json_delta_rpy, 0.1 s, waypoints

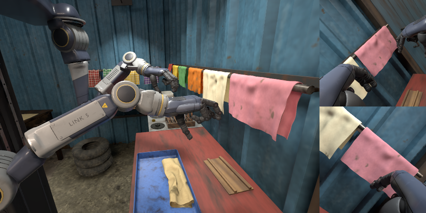R 516 -76 1099, 56 4 -83, 83 5 56, 83, tips 15 -2 125, 23 95 127, 6 97 126, -10 40 66, -21 39 60. L 452 155 1159, 37 -27 -89, -71 53 -46, 52, tips 15 -13 124, 24 -80 125, 7 -80 125, -10 -40 66, -21 -39 60. Base. Camera 357 -478 1290, 9 95 -29, 99 -11 -5

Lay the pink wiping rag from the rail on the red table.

{"right": {"position": {"x": 5.3, "y": -25.3, "z": 37.2}, "rotation": {"roll": -0.1, "pitch": 1.1, "yaw": 1.5}, "grip": 0.81, "thumb": {"thumb_x": -0.1, "thumb_y": 1.8, "thumb_z": -0.8}, "index": {"index_x": -0.1, "index_y": -2.0, "index_z": -1.8}, "middle": {"middle_x": 0.0, "middle_y": -4.1, "middle_z": 0.0}, "ring": {"ring_x": -0.1, "ring_y": 0.0, "ring_z": 0.4}, "little": {"little_x": 0.4, "little_y": -0.7, "little_z": 0.8}}, "left": {"position": {"x": 25.0, "y": -23.5, "z": 26.4}, "rotation": {"roll": -0.5, "pitch": -0.4, "yaw": 5.5}, "grip": 0.53, "thumb": {"thumb_x": -0.1, "thumb_y": -1.1, "thumb_z": 0.0}, "index": {"index_x": 0.0, "index_y": 0.2, "index_z": 0.0}, "middle": {"middle_x": 0.0, "middle_y": -0.3, "middle_z": 0.0}, "ring": {"ring_x": -0.1, "ring_y": 0.1, "ring_z": 0.0}, "little": {"little_x": 0.3, "little_y": 0.0, "little_z": 0.0}}, "base": {"forward": 0.1, "left": -0.4, "turn_left": 0.0}}
